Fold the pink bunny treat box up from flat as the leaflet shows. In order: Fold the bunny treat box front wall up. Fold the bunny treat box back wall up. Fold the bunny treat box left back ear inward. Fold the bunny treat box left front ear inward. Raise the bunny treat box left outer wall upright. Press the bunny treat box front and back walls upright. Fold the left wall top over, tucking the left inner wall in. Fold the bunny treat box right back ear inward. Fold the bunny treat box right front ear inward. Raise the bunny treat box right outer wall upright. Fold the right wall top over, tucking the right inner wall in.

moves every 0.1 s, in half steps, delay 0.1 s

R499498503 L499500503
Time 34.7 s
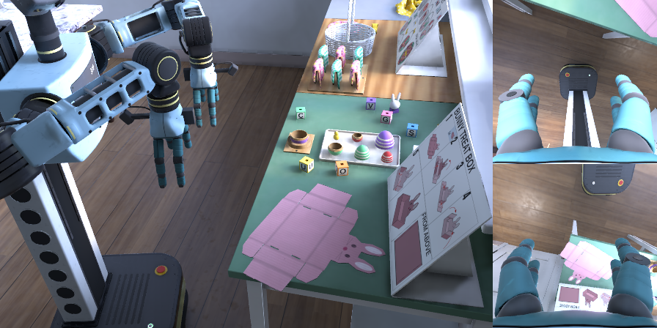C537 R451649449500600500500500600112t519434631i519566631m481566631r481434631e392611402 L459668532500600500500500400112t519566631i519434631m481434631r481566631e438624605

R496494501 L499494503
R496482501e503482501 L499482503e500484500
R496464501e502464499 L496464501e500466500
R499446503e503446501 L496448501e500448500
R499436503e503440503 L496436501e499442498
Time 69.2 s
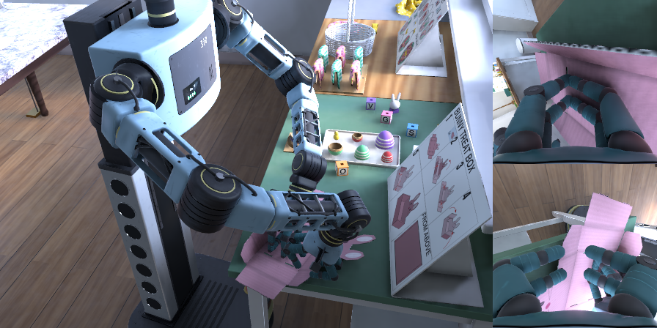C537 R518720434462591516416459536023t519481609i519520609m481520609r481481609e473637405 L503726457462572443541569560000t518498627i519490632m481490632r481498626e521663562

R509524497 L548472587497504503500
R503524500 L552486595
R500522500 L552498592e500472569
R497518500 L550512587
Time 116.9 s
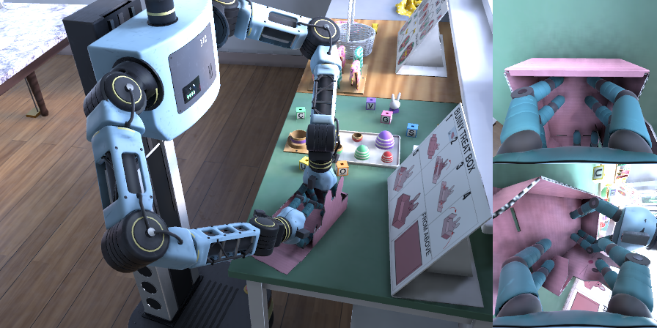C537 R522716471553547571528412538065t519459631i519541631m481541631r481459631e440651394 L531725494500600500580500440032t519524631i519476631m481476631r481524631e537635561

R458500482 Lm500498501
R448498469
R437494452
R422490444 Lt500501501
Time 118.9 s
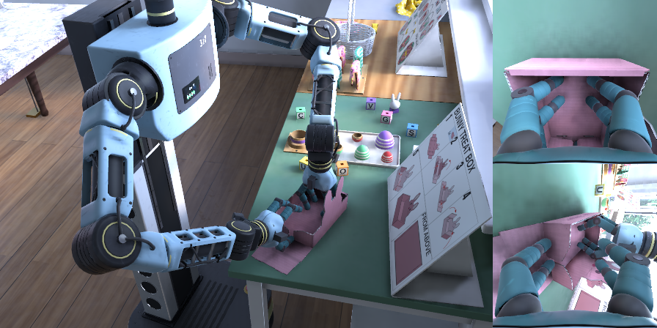C537 R510716470553547571528412537066t519459631i519541631m481541631r481459631e428649392 L531725494500600501580500440032t518524631i519476631m481476631r481525631e537635561

R517500541 Li500497501
R508500540 Lm500496501r500500501
R499500534
R492500521
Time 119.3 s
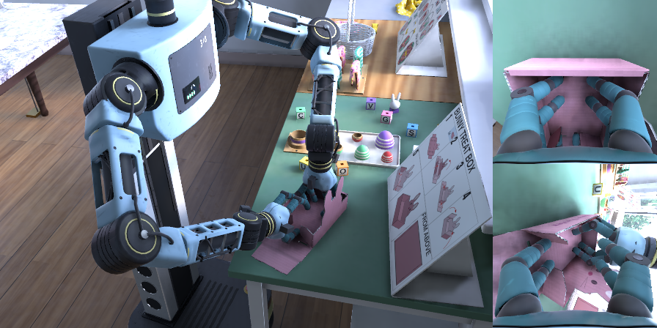C537 R513716477553547570528412538066t519459631i519541631m481541631r481459631e436650393 L531725493500600500580500440032t518524631i519476631m481476631r481525631e537635561

R482500495 Lt500501501
R471500470 Li500498501
R462500448t499500500 Lt501501501
R455498435
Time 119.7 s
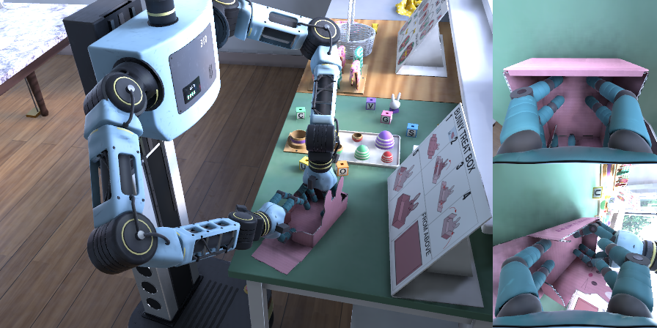C537 R510716475553547570528412538066t519459631i519541631m481541631r481459631e435650392 L531725493500600500580500440032t518524631i519475631m481476631r481524631e537635561

R459496423497500503500
R465492414496500504500t501500500e444460482 Lm500497502r500500501
R472490410494500506500t501500500
R474490409494500506500
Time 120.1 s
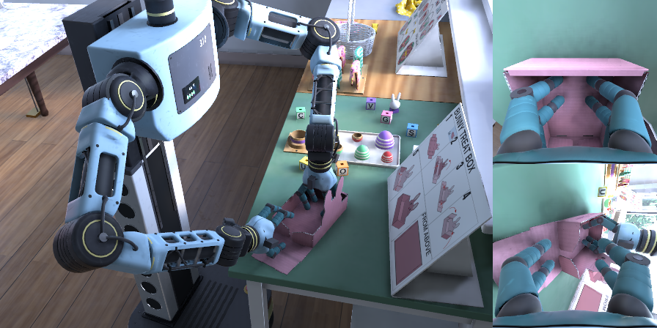C537 R503715461552549569530413539066t518459631i519541631m481541631r481459631e422646390 L531725493500600500580500440032t519524631i519475631m481476631r481524631e537635561

R472496410491500505500 Li500499501
R475506419493500504500 Lt500501500
R484514449
R495518477499500501500 Lm500497501
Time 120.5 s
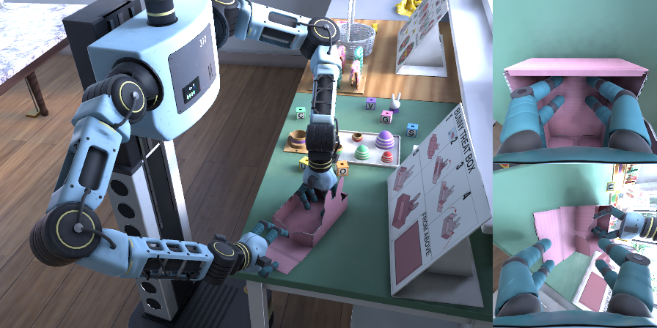C537 R498715446551554567532416543066t519459631i519541631m481541631r481459631e415638387 L531725493500600500580500440032t519524631i519476631m481476631r481524631e537635561

R499514496499500501500 Lt500501500
R501508501
hold
hold
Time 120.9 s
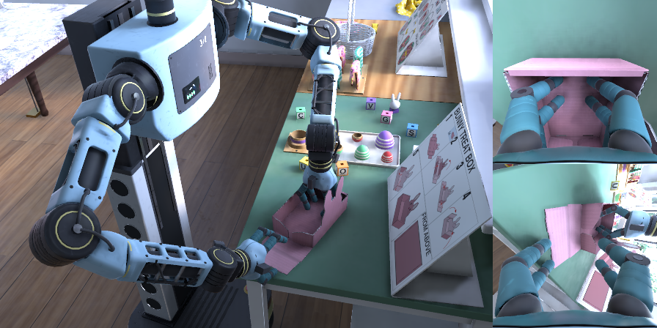C537 R498717445550554567533416543066t519459631i519541631m481541631r481459631e414638388 L531725493500600500580500440032t519524631i519476631m481476631r481524631e537635561

hold
R503504503 Li500499501r500499500
R503506506 Lt501501500
R504506507 Lm500498501
R504504507
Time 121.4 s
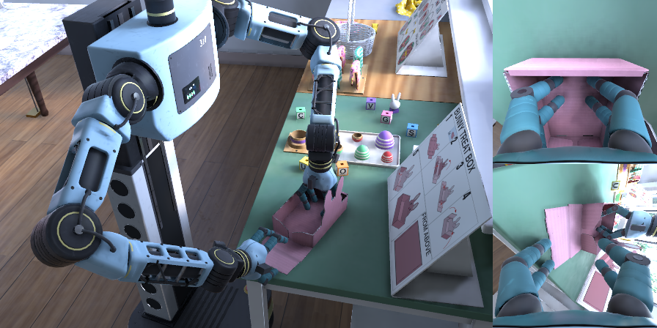C537 R498717445550554567533416544066t519459631i519541631m481541631r481459631e415639388 L531725493500600500580500440032t519524631i519476631m481476631r481524631e537635561

R508502509 Lt500501500
R508500512
R510500513
R508500512 Li500499501
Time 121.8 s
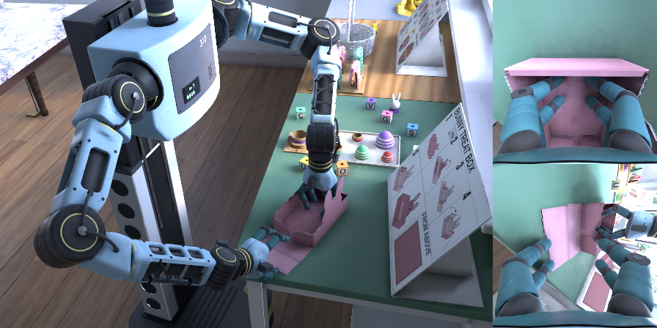C537 R499718446550555567533416544065t519459631i519541631m481541631r481459631e416640388 L531725493500600500580500440033t519525631i519476631m481476631r481525631e537635561

R508498512
R508496512
R507494510 Lt499500500r500498500
R507492510
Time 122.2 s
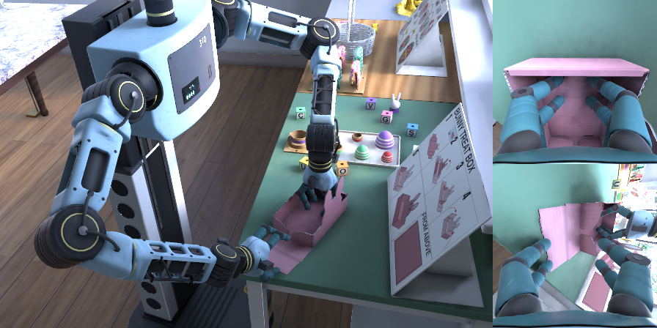C537 R500717447551555566533417544066t519458631i519541631m481541631r481456631e416640388 L531725493500600500580500440033t519525631i519476631m481476631r481525631e537635561

R508486512r500504501
R508482514i500498500m500498500r500504501
R508478514t500504500i500493500m500493500r500511501 Lt500499501
R510474516t500505500i500490500m500490500r500515501
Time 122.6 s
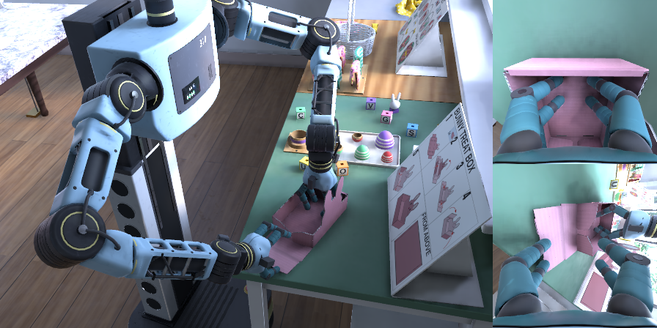C537 R500715448550555566533417544065t519459631i519540631m481540631r481450631e417639387 L531725493500600500580500440033t518525631i519476631m481476631r481525631e537635561

R512472519t500505499m500492499r500517500
R516472523t500498500i500505500m500505500r500511501
R521476530r500512501
R523480533r500513501 Lr500498500
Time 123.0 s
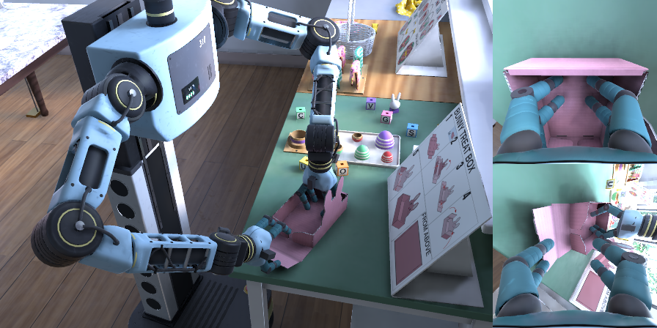C537 R501711449551556565534417545057t519462631i519535631m481535631r481450630e417636386 L531725493500600501580500440033t518524631i519476631m481476631r481524631e537635561

R525484535r500517501 Li500500501
R521488530r500521502 Lt500499500
R503492506511498495500r500523502
R484500477516498490500r500521502
